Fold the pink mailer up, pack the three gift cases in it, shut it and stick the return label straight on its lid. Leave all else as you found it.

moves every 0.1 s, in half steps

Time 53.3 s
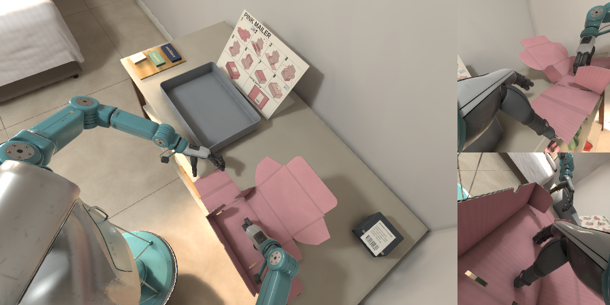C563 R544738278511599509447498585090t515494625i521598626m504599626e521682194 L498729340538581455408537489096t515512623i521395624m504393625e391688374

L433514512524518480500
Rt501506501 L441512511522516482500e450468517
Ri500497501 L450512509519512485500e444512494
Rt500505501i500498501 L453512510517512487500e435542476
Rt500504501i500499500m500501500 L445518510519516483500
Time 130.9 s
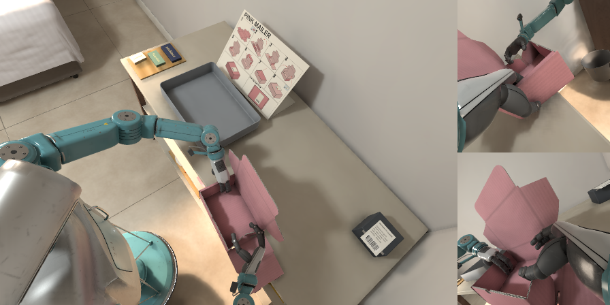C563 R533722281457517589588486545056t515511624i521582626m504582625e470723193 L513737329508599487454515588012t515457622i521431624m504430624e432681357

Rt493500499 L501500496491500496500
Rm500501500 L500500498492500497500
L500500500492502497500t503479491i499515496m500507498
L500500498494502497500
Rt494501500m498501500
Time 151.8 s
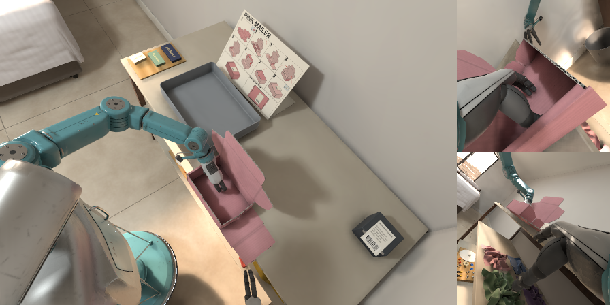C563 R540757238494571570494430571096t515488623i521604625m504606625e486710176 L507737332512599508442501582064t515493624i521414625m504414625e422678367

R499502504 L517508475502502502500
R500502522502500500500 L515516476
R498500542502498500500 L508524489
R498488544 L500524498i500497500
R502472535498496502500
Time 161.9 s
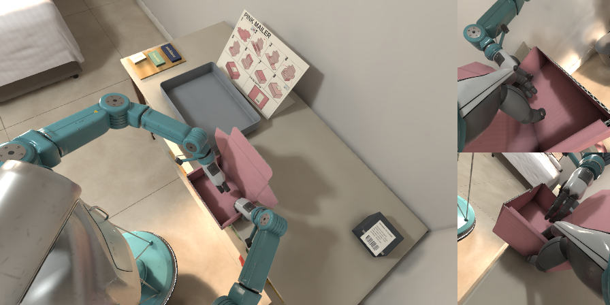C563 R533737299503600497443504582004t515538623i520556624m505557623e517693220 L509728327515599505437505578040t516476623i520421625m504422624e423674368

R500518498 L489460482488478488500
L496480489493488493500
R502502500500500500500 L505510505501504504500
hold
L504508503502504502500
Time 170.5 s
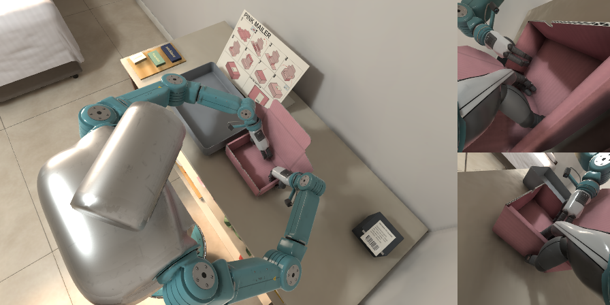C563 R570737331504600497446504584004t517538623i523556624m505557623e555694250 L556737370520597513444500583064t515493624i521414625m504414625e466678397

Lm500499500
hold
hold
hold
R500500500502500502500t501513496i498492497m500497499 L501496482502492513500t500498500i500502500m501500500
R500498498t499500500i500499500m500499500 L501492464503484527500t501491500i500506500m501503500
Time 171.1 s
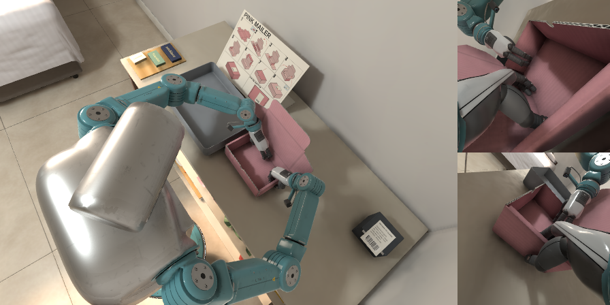C563 R569737331503600498446504584004t517538623i523556624m505557623e554695250 L555736369517598514442498581064t515493624i521414625m504414625e467677396

R500498498502500502500t500499500i500501500m500501500 L502488456504482533500t501484499i500510500m500505500
R500498498502500502500t500499500i501502500m500502500 L502488458504480533500t501481498i500512499m500507499
R500496498503500505500t500499500i500502500m500503500 L502488458506480532500t500504500i500498500m500501500
R500488498t500498500i500503500m500503500 L501490460505482529500t499505501i500499501m500501501
R500466498t499493500i500507500m500506500 L503494474503488519500i500497501m500502501
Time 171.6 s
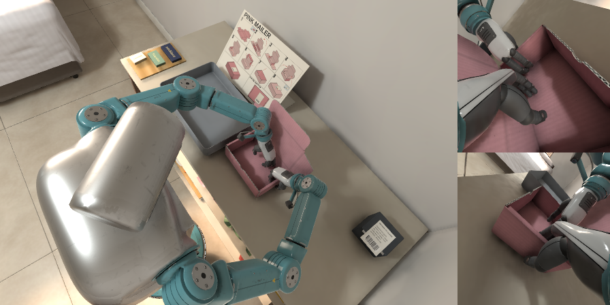C563 R569736330500600500446500584010t516535623i523559625m505560624e555695249 L554733358485597518432477570049t515484624i521420625m504419625e479670386

R500442502500502500500i499507500m500505501 L504500489
R500428502500504500500t499495501 L507502497
R502426500500504502500t499496501i499504501m500504501 L508504499
R505434495499508506500t500491501i499508501m500508501
R506448489498514510500t500487500i499512500m500513500
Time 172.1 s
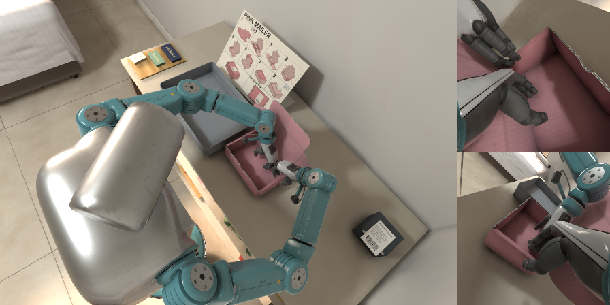C563 R570720330500600500448500586025t515527624i522567625m504566625e558689249 L556734356482597518432474568049t515485625i521421626m504421625e482670383

R512464480497522516500t500489500
R515480472496526522500m500506500
R518488469495528526500i500502500
R520490469497528526500
R520490467497530526500
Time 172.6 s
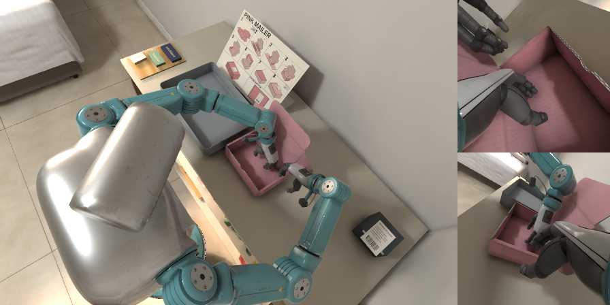C563 R573712323480598499471495595048t515515624i521578625m504578625e559688243 L556734356482597518432474568049t515485625i521421626m504421625e482670383

R518490467495530526500
R518490467495530526500
R518490469495530526500
R518492467495530526500
R518492467496528524500
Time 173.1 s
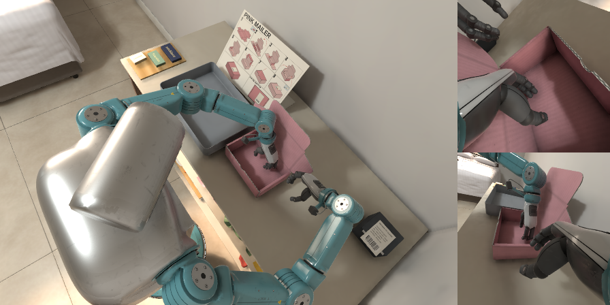C563 R577709315458591504499495600048t515515624i521578625m504578625e559688235 L556734356482597518432475568049t515485625i521421626m504421625e482670383

R520492469498528524500
R521494475498530524500
R521496484502530525500
R524500492504530523500
R528502503508530522500
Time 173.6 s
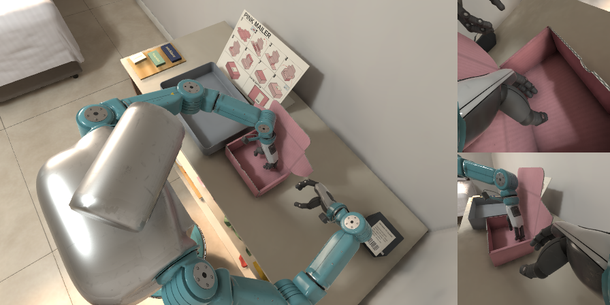C563 R582707310442579518527498596048t515515624i521578625m504578625e557690229 L556734356482597518432474568049t515485625i521421626m504421625e482670383

R530504512511530520500
R530506516511530520500
R530506516511532520500
R530506516511532520500
R530508516511532520500
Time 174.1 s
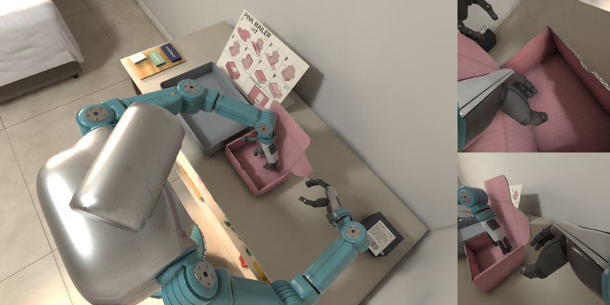C563 R590708314436565542553497585048t515515624i521578625m504578625e555693228 L556734356482597518432474568049t515485625i521421626m504421625e482670383

R530508516512530521500e491514496
R528508515512530521500
R528506515511532520500
R527506517511532520500
R529506518512530521500
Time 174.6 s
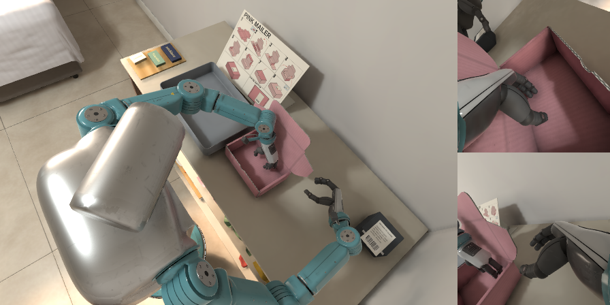C563 R597709319440549563573501568048t515515624i521578625m504578625e552698228 L556734356482597518432474568049t515485625i521421626m504421625e482670383

R533508522513528519500
R542508536513522517500
R549508546514512515500
R532506534509504508500
R512502514504502503500
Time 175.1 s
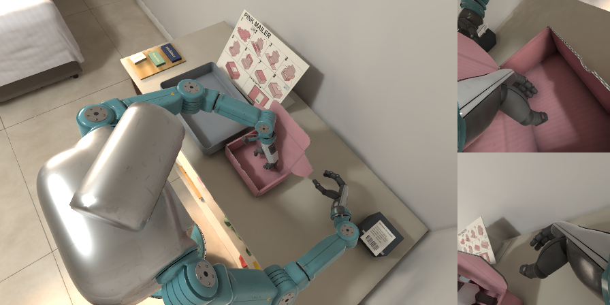C563 R607710329446531578583507555048t515515624i521578625m504578625e552699239 L556734356482597518432474568049t515485625i521421626m504421625e482670383

hold
hold
hold
hold
hold
R498500498 L498498500
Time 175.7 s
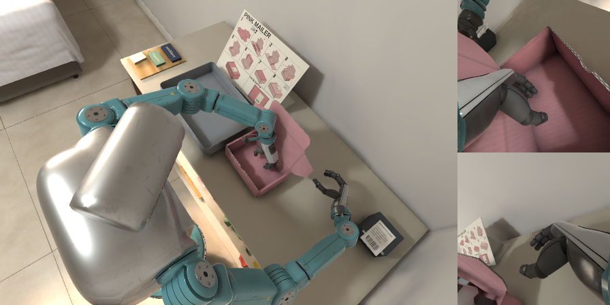C563 R608710329447531579584506554048t515515624i521578625m504578625e552699239 L556734356482597518432474568049t515485625i521421626m504421625e482670383

R496500497 L496498497
R496500497
hold
hold
hold
L508508503
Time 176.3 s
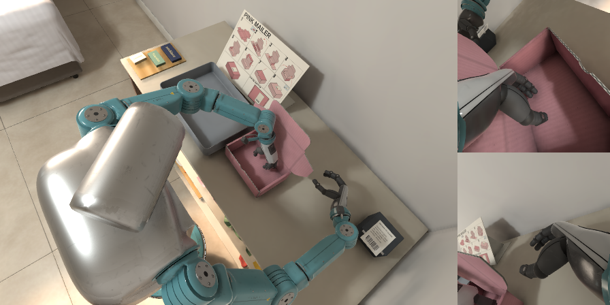C563 R607710328447531579584507554048t515515624i521578625m504578625e552699238 L555733356482597518432474568049t515485625i521421626m504421625e482670384

R497500504 L513518506
R484500521 L513524505
R467500537 L508522503502500500500
R457498533503500496500 L501520504i500498500
R454498516503500494500 Li500496500
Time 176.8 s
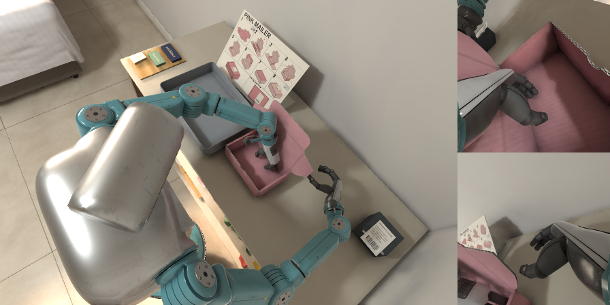C563 R601710333447531579584505554048t515515624i521578625m504578625e550702239 L558736356483597518432475569045t515485625i521426625m504423625e484672380

R453500500503500492500 Li500494501
R449498491505500493500 L497516508504500503500i499493501m500497501
R448498496 Li499492501m500496501
R450500509t501503500i500497500m500497500 Li499491501
R451502523t501503500i500495500m500495500 Li499490501m500495501
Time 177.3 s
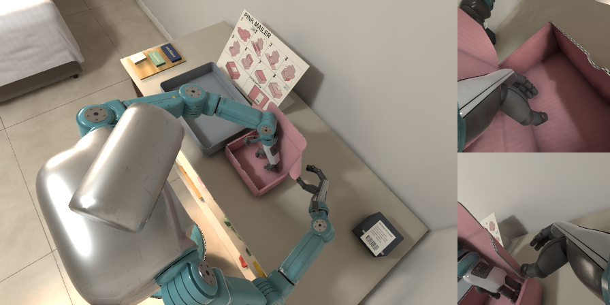C563 R588709333449531580584500554044t514519624i521578625m504578625e543707230 L558736356483597517432475569045t515485625i521426624m504424625e483672380

R451502536t501504500i500493500m500493500
R460500539i500490500e497504508 Li499489502m500495502
R473502538t501503500i500495500m500495500 Li499488502m500495502
R480502533t501502501i500495500m500495500 Lm499495502
R482502531500500500500t501505501i500495500m500493500 Li499487501
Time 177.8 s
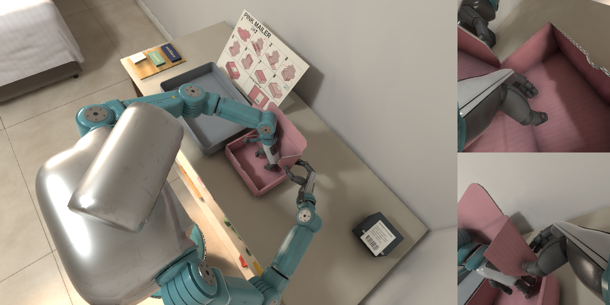C563 R579709341448531580584500554030t514524624i521568625m504569625e542709232 L558736356483597517432475569046t515485625i521425626m504422625e483672380

R486502530t501497500m500493500 Lm500495501
R489500528t501496500i500495500 Li499486500m500495501
R493502525i500495500m500495500
R494502521i500495500m500495500 Li499485500m500495501
R497502514i500495500m500495500 Lm500495501
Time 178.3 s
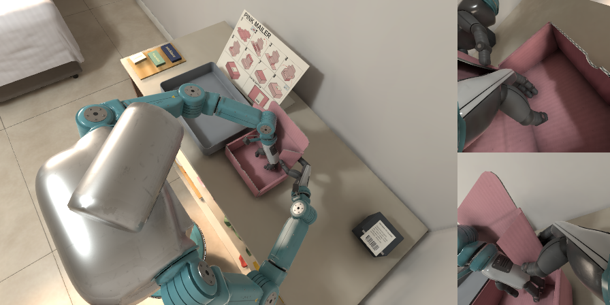C563 R576709346448531580584500555026t514520624i521562626m505561625e541710236 L558736356483597517432475569047t515485625i521424625m504422625e483672381

R502502509t501503500i500499500m499500500 Li499485500
Rt502515497i500494497m500498498 Li499484500
Rt503526493i499487494m500495496
R504502503t504531490i499482492m501491496 Li498484500
Rt502522492i499483492m500491496
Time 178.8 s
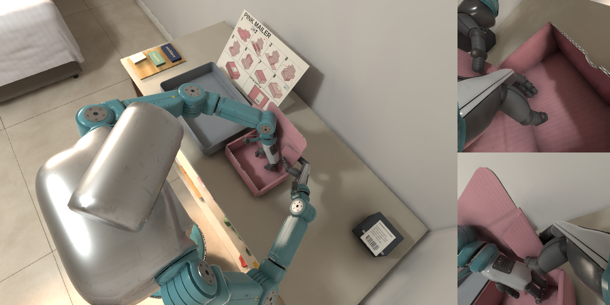C563 R575709348448531580584500554004t516536621i521555623m504556623e541710237 L558736356483597517432475569048t515485625i521423625m504421625e483672381

Rt501516495i499482493m500491497 Li499484500
Rt501517494i498482492m500490496
Rt501518493i499481492 Li499483500
Rt502520492i500480491m501489496
hold
hold
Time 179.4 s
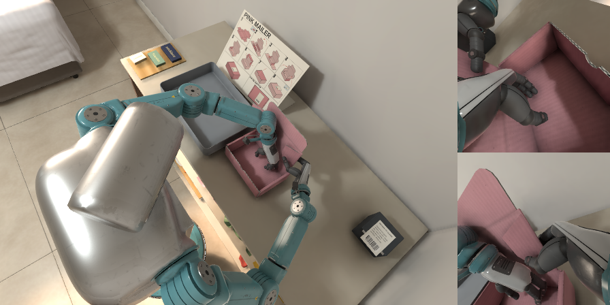C563 R576709348449531580584499554003t515535622i520552624m504553624e542710237 L558736356483597517432475569048t515485625i521423625m504421625e483672381

Li499482499
Lm500496501
R500504498t501511497i500490496m500495498 Lm500497501
R501504496t500501500i499500500m500499500 Li499483500
R501504492t500499500i500501500m500501500
R502504488t500498500i500501500m500501500 Lm499497501
R508504479t500500499i500498499m500498499
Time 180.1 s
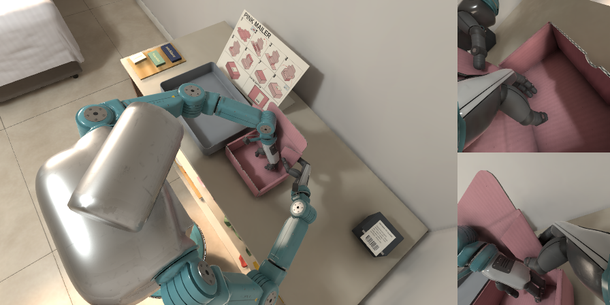C563 R576709347448531580584499554009t515532623i520557626m504556626e541710236 L558736356483597517432476569049t515485625i521421625m504421625e483672381

R516504470t500501500i500497499m500498499 Li500484500
R523504464t500495500i500505499m500506499 Li500485500
R526504460t500487501i501515499m500512498 Lm500499501
R532502449t500493501i501509499m500510498 L491500502504498503500i500486500m500500501
R535502441t500490501i501511500m500510500 L482466499502498502500i500487500e487474528
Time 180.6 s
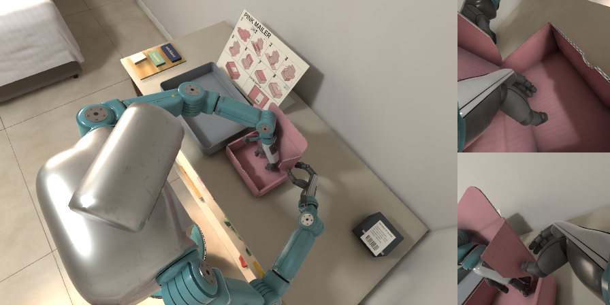C563 R581709337448531580584500554030t515522624i520568625m504566624e542708229 L557735356483597517432475569052t515485625i520416626m504419626e483672382

R532500437492500499500t500491501i501509501m500511501 L466430496498494498500i501491500m500502500
R519494439481498494500i501510501m500510501 L449410503493488493500i501508500m500502499
R504492448472498489500t500496500 L437416513487484492500i500513500
R490492457468496486500t501500500i500503500 L436428525483482493500i500513500
R472492464469492482500t500501500 L440444538478480498500
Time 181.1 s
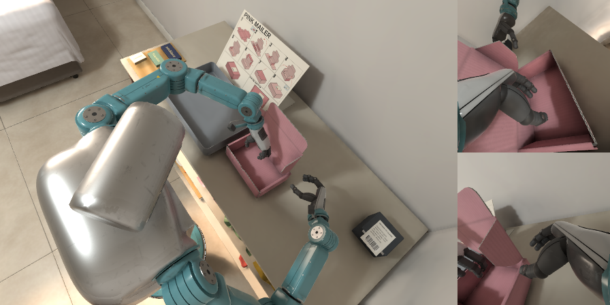C563 R584709321450551570583504556049t515515624i521578626m504578625e545701217 L543714359488599506422486562049t515485625i521420626m504421626e468663399

R453492469471488478500 L444462551471478503500
R435494476474484477500 L444476559469476504500e421504544
R424494480476480477500 L446480563468476506500
R422492482478478476500 L450482564470476509500
R422492482478478476500 L454486565470478509500
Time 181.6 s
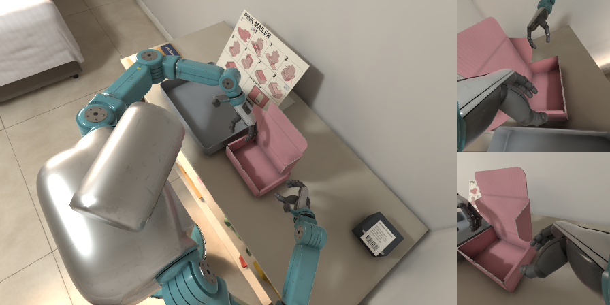C563 R566707314455575549574500567048t515515625i521578626m504578625e547693208 L529708373485596476411497546049t515485625i521421626m504421626e447664410

R427494489478478476500 L459490566470478507500
R433496498478476478500 L466494565470476507500
R443498512479474480500 L474500564470476509500
R453502526481472482500 L482504566470476509500
R462504540483470483500 L488506565470476509500
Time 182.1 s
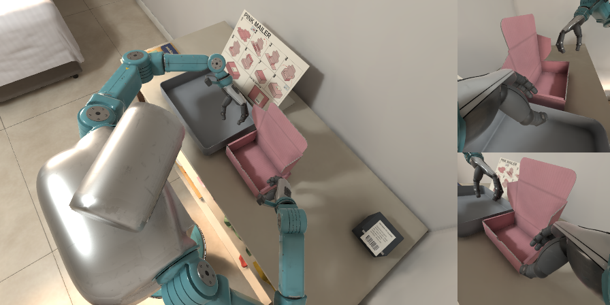C563 R552707315463589527559501581048t515515625i521578626m504578625e551691214 L522706388487586451404501528049t515485625i521421626m504421626e435668412

R469504549484468485500 L493506560470474507500e490506500
R474506554486466485500 L500506553473474505500
R475506556486466485500 L510506547475472504500
R478508555484468485500 L518508536475470502500
R480506553486468485500 L525508529478470500500
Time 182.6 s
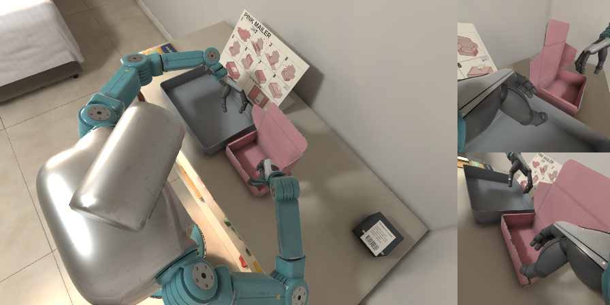C563 R545710329473596501530507595048t515515625i521578626m504578625e557691237 L524707401501569427400501500049t515485625i521421626m504421626e434671412

R487506550488466486500 L532508526480468498500
R495508548488464486500 L534508523480468498500
R502508545490464486500 L535508521478468498500
R508508542492466486500 L535506519478466498500
R515508541492466486500 L533508520478466498500
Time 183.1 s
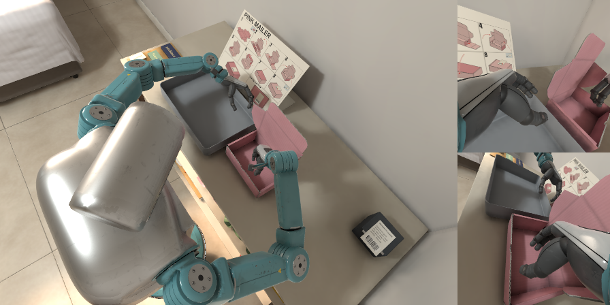C563 R545712341487598486500515599048t515515625i521578626m504578625e558687255 L534708406525553419404500471049t515485625i521421626m504421626e434676410

R517508542492464486500 L533506520478466498500
R517510542492464486500 L535508521480468498500
R515510539492464486500 L538508517480468498500
R515514537492468486500 L547508521478474496500
R518524534494472489500 L562508526481484492500
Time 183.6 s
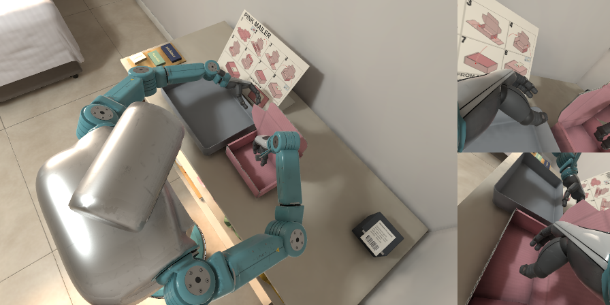C563 R550715351505597477472524593048t515515625i521578626m504578625e556680270 L546710412547536419415494448049t515485625i521421626m504421626e437681408

R521544530496478491500 L559508521485492493500
R526564525 L533504510
R521574516500496498500
R514574511
R509558506
